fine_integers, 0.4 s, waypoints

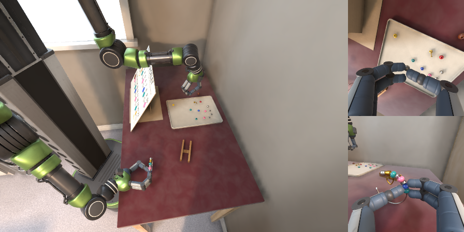R 465 -96 64, 80 60 0, 59 -79 17, 5, tips 0 -12 129, 12 11 130, -12 11 130. L 488 362 118, -12 -20 -97, 65 72 -23, 0, tips 0 9 129, 12 -9 131, -12 -6 130. Base. Camera 625 -303 732, -20 61 -77, 94 35 2
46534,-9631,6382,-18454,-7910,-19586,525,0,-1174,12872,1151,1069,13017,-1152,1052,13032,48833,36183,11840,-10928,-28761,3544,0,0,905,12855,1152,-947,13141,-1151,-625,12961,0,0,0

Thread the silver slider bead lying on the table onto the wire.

46535,-9632,6387,-18449,-7900,-19583,0,0,-674,12572,1151,650,12785,-1152,737,12898,47970,24719,13843,-13865,-27909,4121,0,0,700,12755,1151,-655,12955,-1151,-628,12953,-2,7,-2
